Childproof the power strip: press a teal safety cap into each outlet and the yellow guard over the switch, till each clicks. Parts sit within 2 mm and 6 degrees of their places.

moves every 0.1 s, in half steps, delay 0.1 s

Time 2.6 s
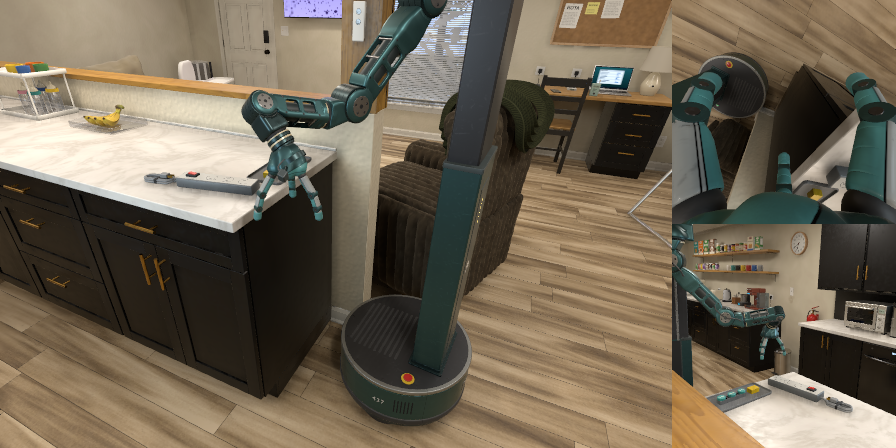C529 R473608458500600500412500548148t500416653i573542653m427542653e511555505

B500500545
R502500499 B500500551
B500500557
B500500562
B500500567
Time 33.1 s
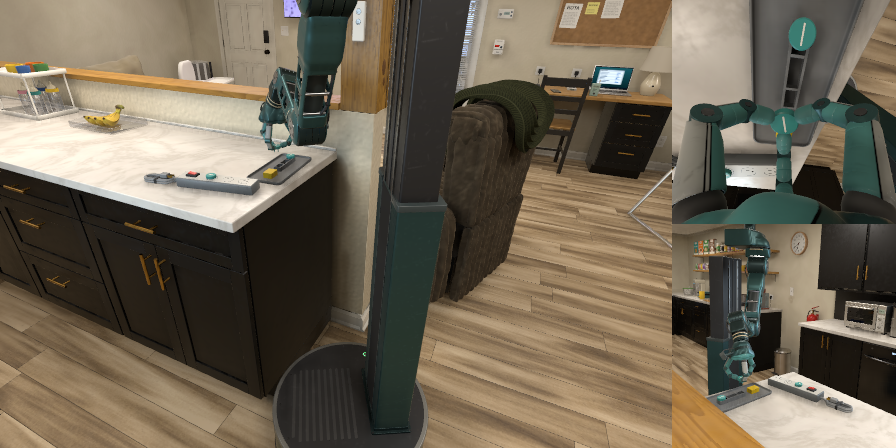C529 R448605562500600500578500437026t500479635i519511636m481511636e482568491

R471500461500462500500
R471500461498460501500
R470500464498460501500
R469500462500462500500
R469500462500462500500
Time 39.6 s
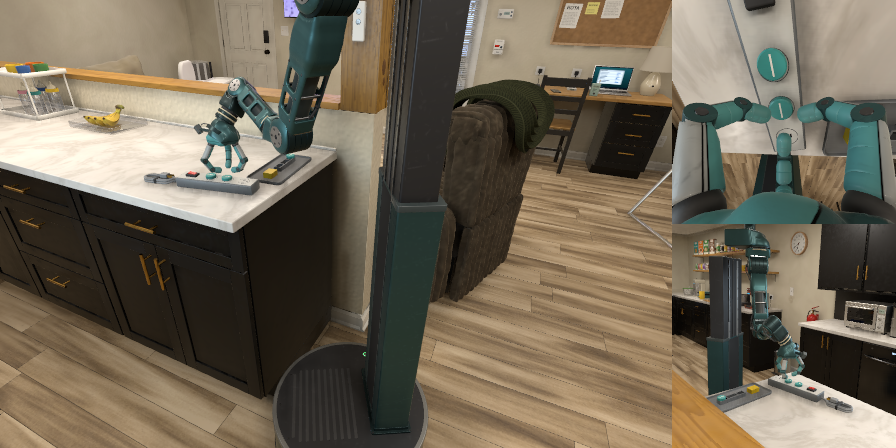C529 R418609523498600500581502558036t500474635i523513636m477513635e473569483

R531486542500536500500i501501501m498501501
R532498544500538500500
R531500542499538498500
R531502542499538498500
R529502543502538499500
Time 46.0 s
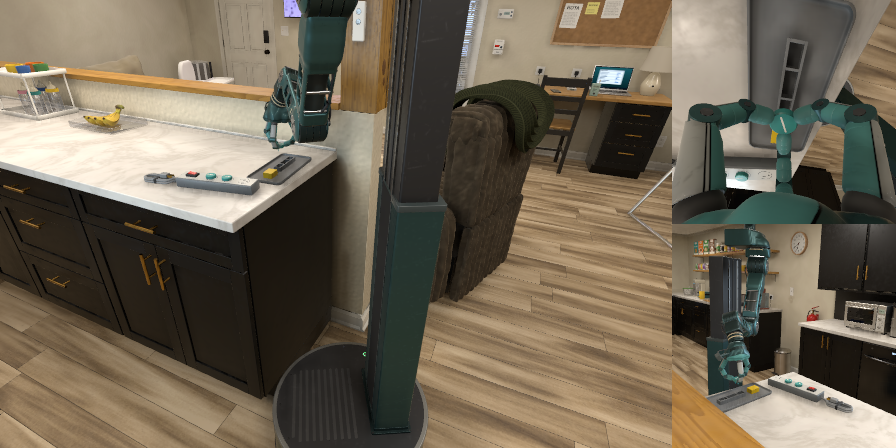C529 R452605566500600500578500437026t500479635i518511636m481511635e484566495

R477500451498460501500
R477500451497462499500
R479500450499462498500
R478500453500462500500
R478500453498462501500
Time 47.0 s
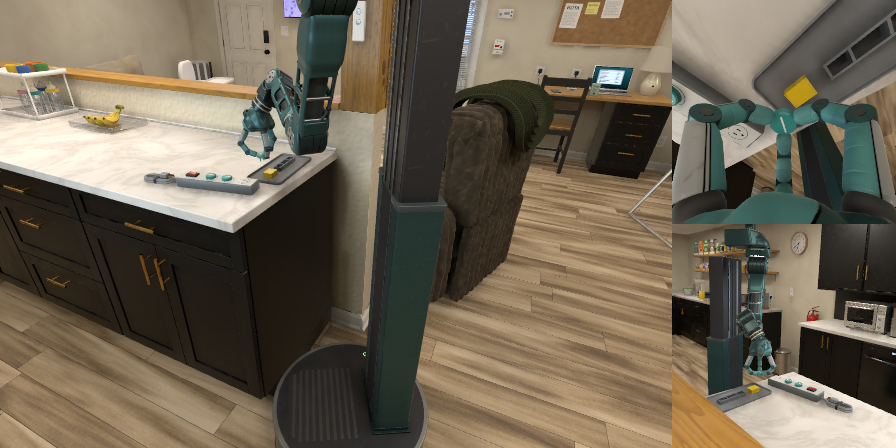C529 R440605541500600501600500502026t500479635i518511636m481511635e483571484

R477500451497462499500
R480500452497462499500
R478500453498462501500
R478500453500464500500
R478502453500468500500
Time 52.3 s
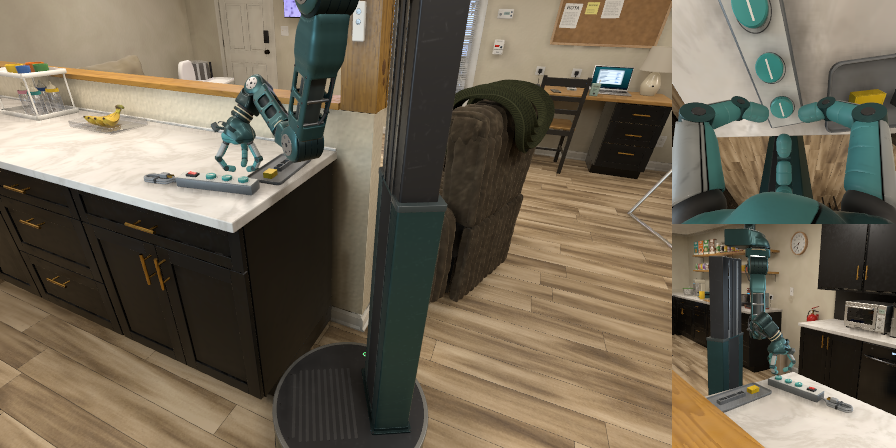C529 R430607519499600499585502553039t500472636i524514636m476514636e480572477

R515482526
R514494520
R507498512
R502500503
hold
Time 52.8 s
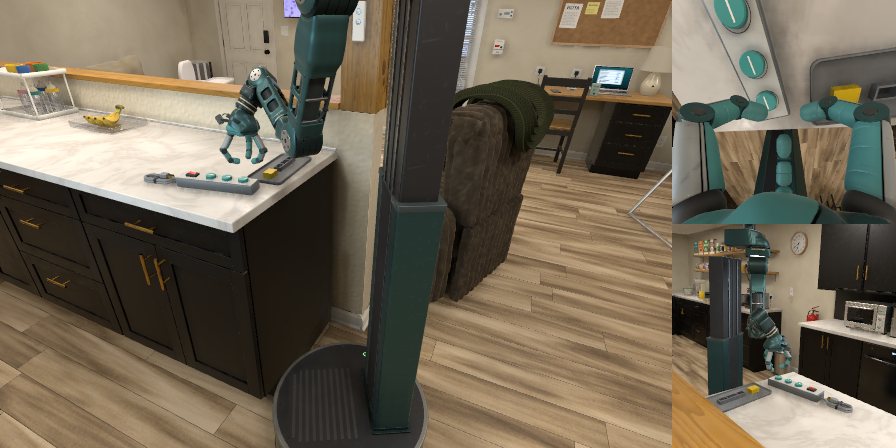C529 R433603524499600500585501553041t500471636i525514636m475514636e479571481

hold
hold
Rm499500501
Rt500494506i506503506m494504506
Rt500479514i520512515m479512515
Rt500460516i533519516m468519516
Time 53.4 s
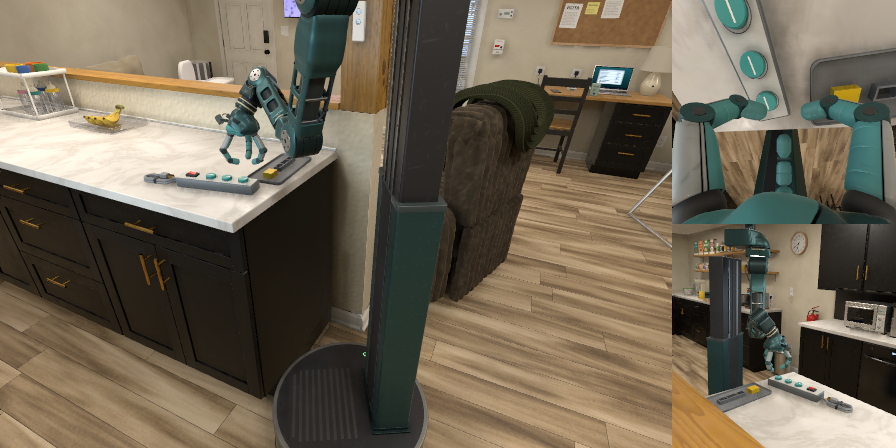C529 R433603524499600500585501553056t500464643i531518643m469518643e479571481

Rt500454510i537522510m463521510
Ri527516503m473516503
Rt500482499i518510499m482510499
hold
hold
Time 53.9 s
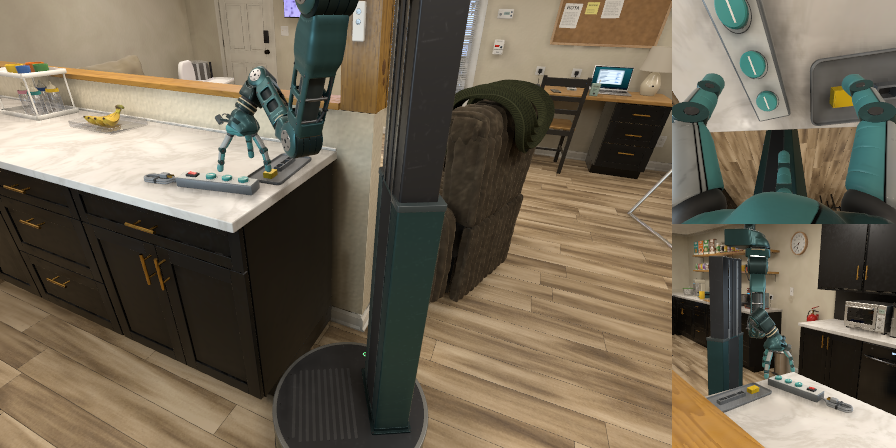C529 R433603524500600500585501553148t500417653i571541653m429541653e479571481

hold
R504494516500502500500t500508500i497498500m503498500
R507490533500506500500t500513500i492495500m508495500
R508492539500518500500i490494500m510494500
R506498536500530500500t500508499i491495499m509495499
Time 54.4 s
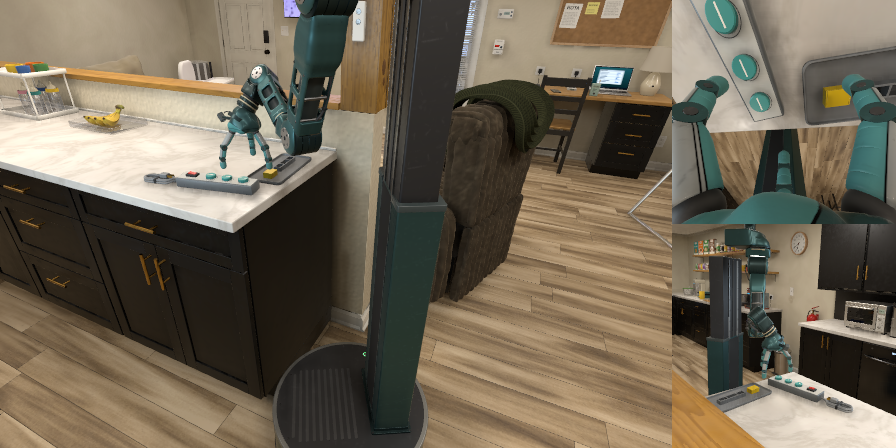C529 R433602528499600500587501550137t500425653i567539653m433539653e479570484

R508500530500538500500t500505499i491495499m509495499
R508500526502540499500t500505500i491495500m509495500
R508498523502540499500t500505500i489494500m510494500
R508500523500540500500t500506500i489494500m511494500
R511500524500540500500t500507500i490494500m510494500
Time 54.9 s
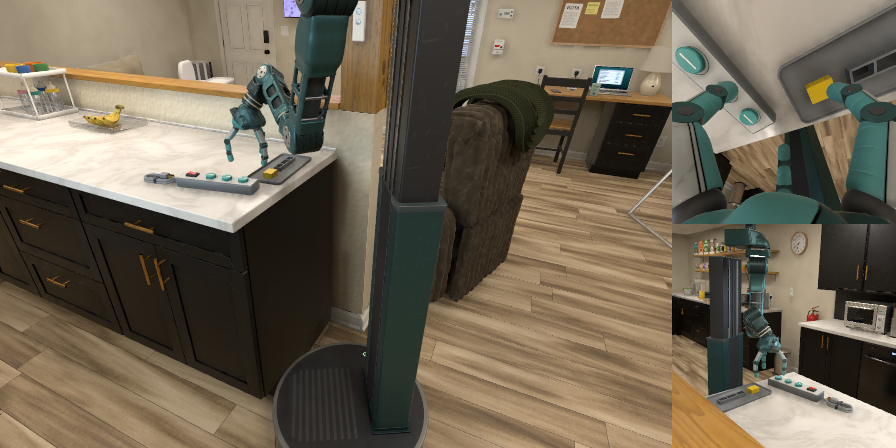C529 R435602536500600500598500518109t500434653i553530652m447531653e480570485

R512500525500540500500t500508500i490494500m510494500
R513500523502540499500t500508500i489494500m510494500
R516500521502540499500t500508500i490494500m510494500
R519500517500540500500t500508500i490494500m510494500
R520500516500538500500t500509500i490494500m510494500
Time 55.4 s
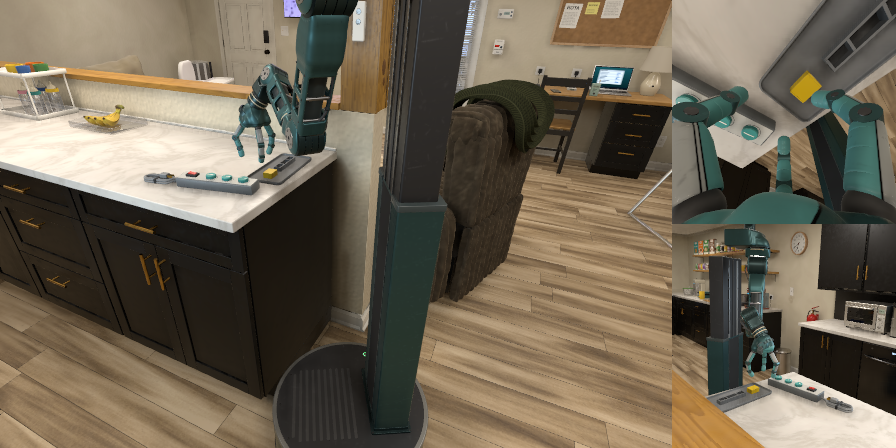C529 R439602542500600500598500482077t500446653i538522652m462522653e481571484

R521502513500540500500t500512500i496497500m504497500
R523504512502540499500t500512500i496497500m505497500
R520510512502540499500t500512500
R517514509500538500500t500503499i494496498m506496498
R513520507500538500500t500515495i479488491m521488491
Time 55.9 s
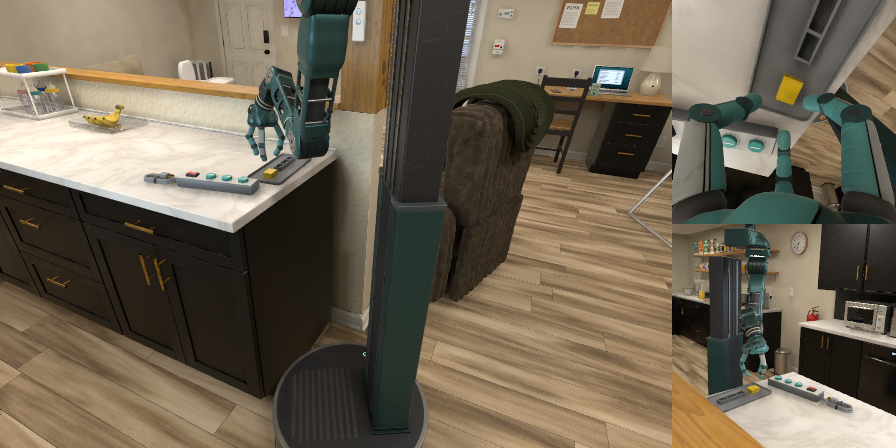C529 R444603545500600500586500448053t500463653i530517652m471517653e484572481

R510520506502536499500t500504500i499500500m500500501
R506522503502530499500t500510498i491495497m509495497
R503524501500524500500t500496502i511506504m489506504
R501526502500516500500
R501524502500508500500t500495502
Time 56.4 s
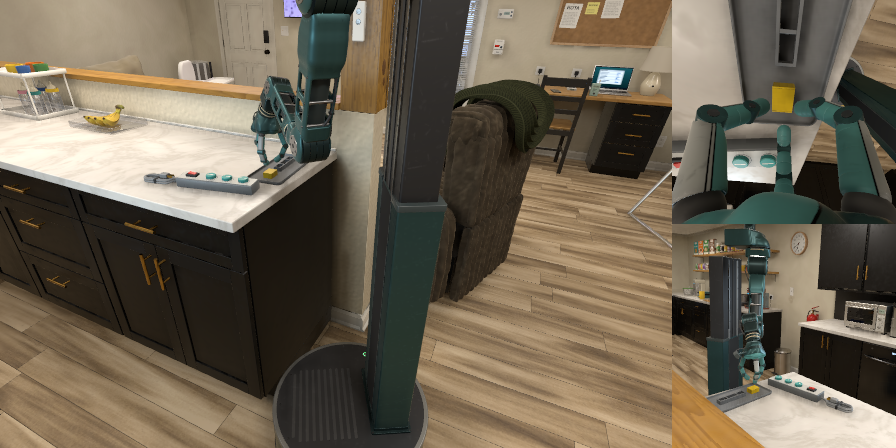C529 R446609546500600500568500427038t500471651i522513650m478513651e485573477

R502516499
hold
R500502500
hold
hold
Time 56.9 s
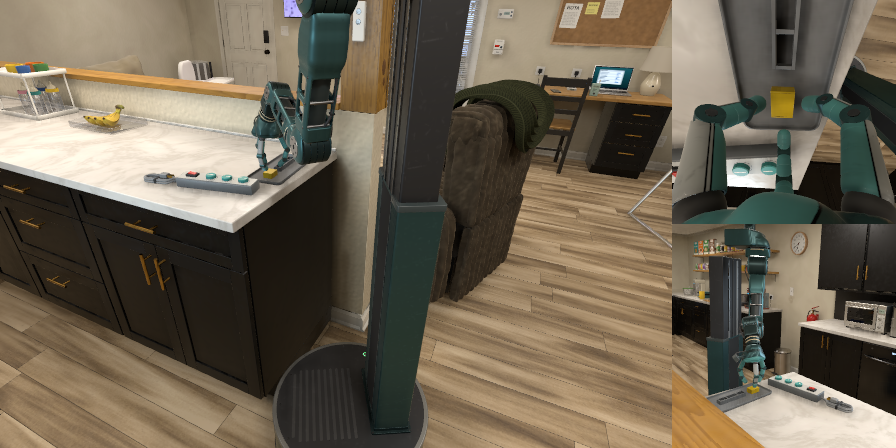C529 R446612546500600500567500426049t500467652i528516652m472516652e485574476

hold
R498514501
R496526500
R497530499
R500524500
R500516500
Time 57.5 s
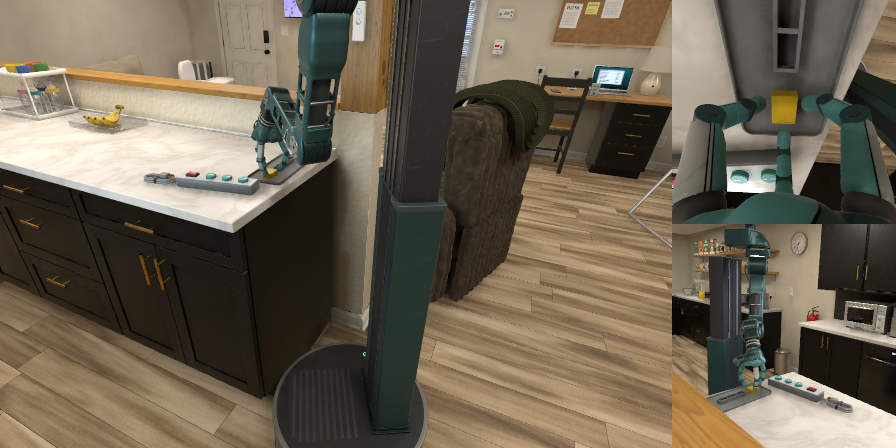C529 R446616547500600500567500426049t500467652i528516652m472516652e485574476

hold
hold
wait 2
Rt500506500i496498500m504497500
R500500500t500511500i491495500m509495500
Rt500503499i496498499m504498499
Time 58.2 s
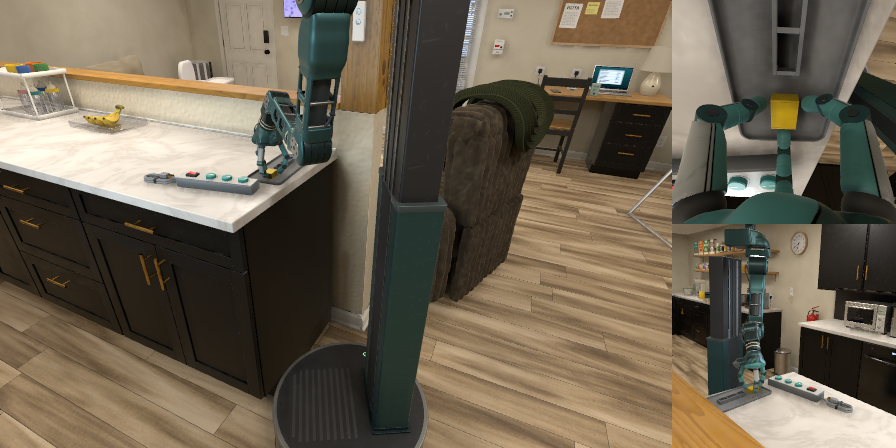C529 R446618547500600500567500426045t500470653i527516652m473515652e485574475

Rt500510496i487493495m513492495
Rt500516493i480488490m520488490
Rt500519492i478487489m522487488
R500490500t500519492i477487488m522487488
R500474500
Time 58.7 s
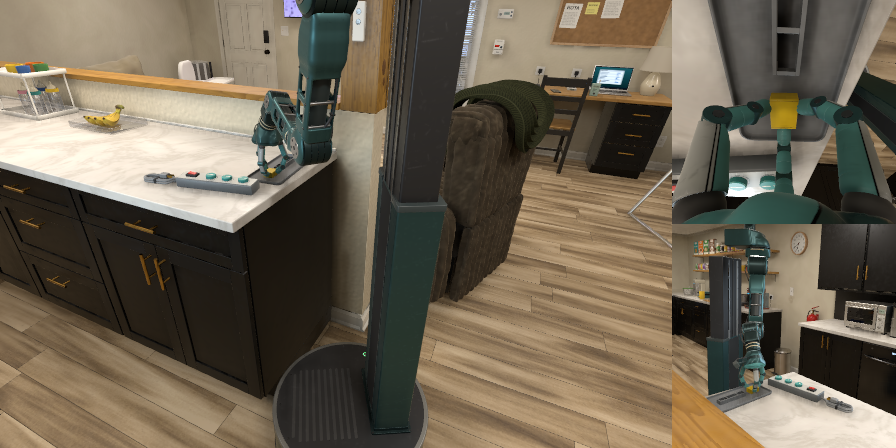C529 R446618547500600500567500426033t500475651i522513651m480512651e485574475

R497450499500496500500t500519491i477486487
R494430497500486500500t500520491i477486487m521487488
R485428494500476500500i477486487
R474444491500466500500
R465464490500462500500
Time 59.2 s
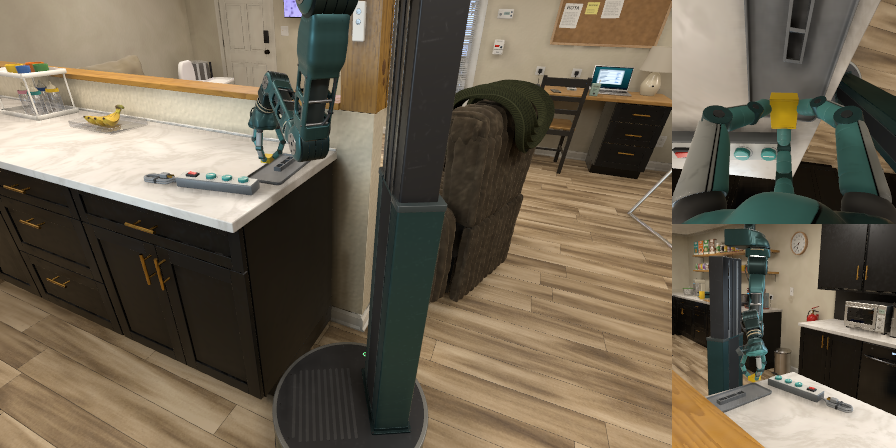C529 R444604546500600500575500434032t500475651i522512651m480512651e484573479

R458478487500462500500i477485487m521487488
R455490486500462500500i477485487m521487488
R454496484500462500500i477485487m521487488
R455500486500462500500i477485487m521487488
R453500485500460500500i477485487m521487488
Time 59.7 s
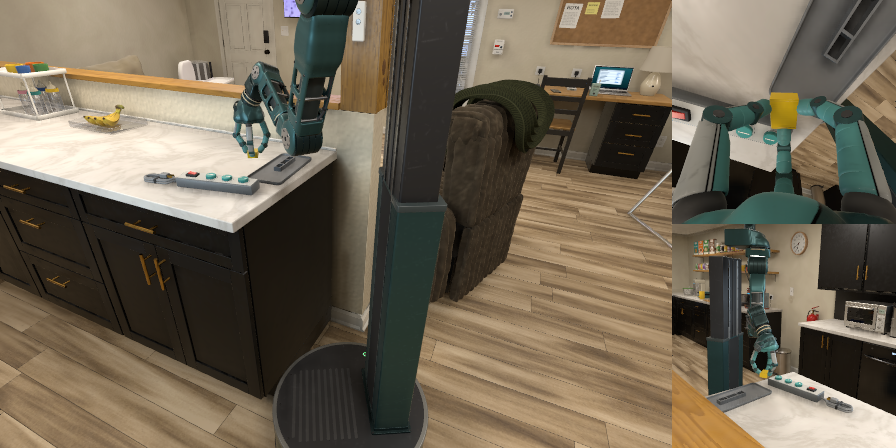C529 R432600542500600501595500467032t500475651i522512651m480512651e478570484

R454500487498462501500i477485487m521487488
R453500485498462501500i477484487m521487488
R454500487500462500500i478484487m521487488
R453500485500462500500i478484487m521487488
R454498484500462500500i478484487m521487488
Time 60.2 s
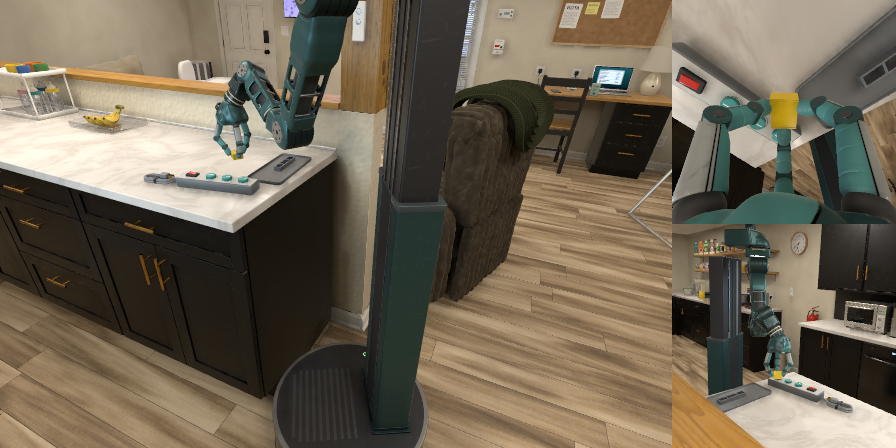C529 R420600539500600501600500498032t500475651i522512651m480512651e473567487

R453498485500462500500i478484487m521487488
R454500487500462500500i478484487m521486488
R453500485498462501500i478484487m520486488
R453500485499460503500i478483487m520486488
R454500484501460502500i478483487m520486489
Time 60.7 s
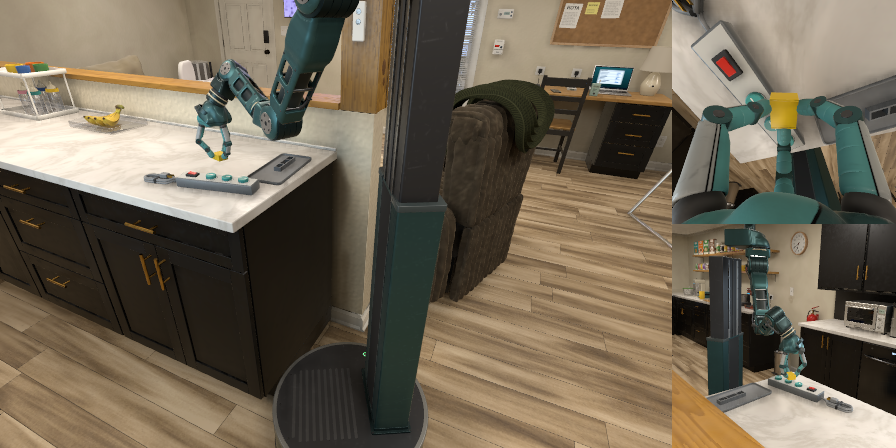C529 R407600534500600500593500536032t500475651i522512651m480512651e464562492

R455498486500462500500i478483487m520486489
R454498487500462500500i478483487m520486489
R453500485500464500500i478483487m520486488
R454500484500466500500i478483487m520486488
R455506486500470500500i478483487m520486488
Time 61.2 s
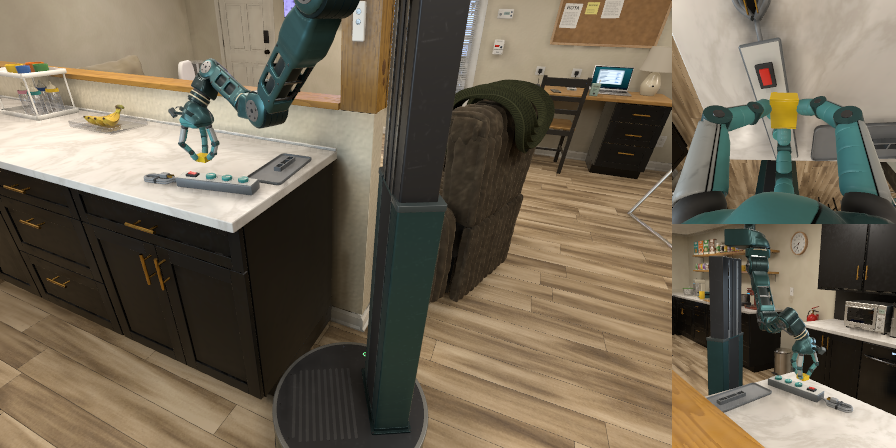C529 R396600531500600501578499563032t500475651i522512651m480512651e456556495

R456516488500476500500i479482487m520486488
R466524489500482500500i479482487m520486488
R481528495i479482487m520486488
R493522499i479482487m520486489
R500512500i479482487m520486489
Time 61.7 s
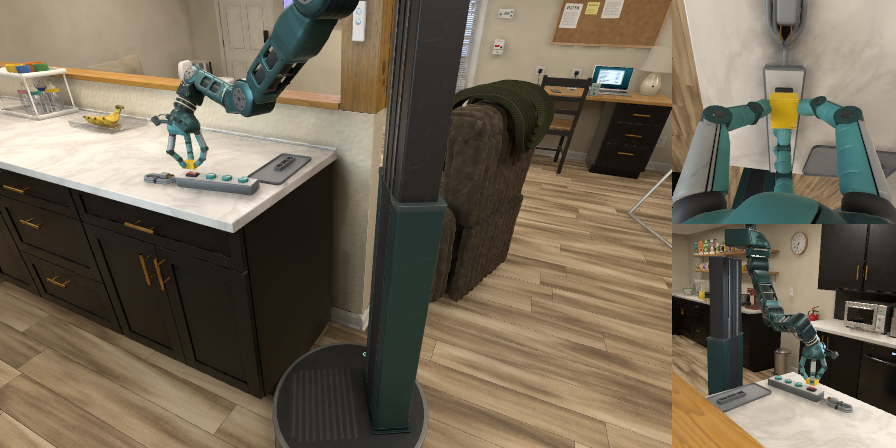C529 R388605528501600501567499575032t500475651i522512651m480512651e449549497

Ri479482487m520486489
Ri479482487m520486489
Ri479482486m520486488
Ri479482486m520486488
Rt500520490i479482486m519486488
Ri479482487m519486489
Ri479481487m519486489
R500502500498500501500i479481487m519486489
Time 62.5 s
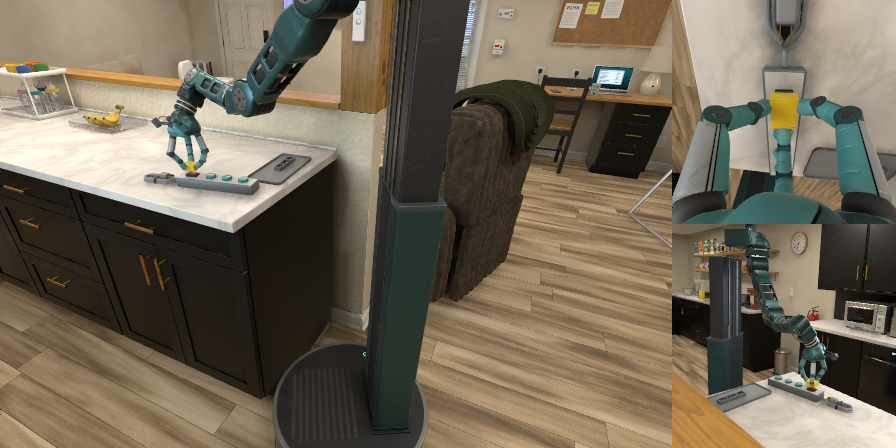C529 R388606528500600501567499574032t500475651i522512651m480512651e449549497

R502506499498502501500i479481487m519486489
R503510501498502501500i479481487m519486489
R502512499i479481487m519486489
R500512500i479481486m519486489
R500510500i479481486m519486489
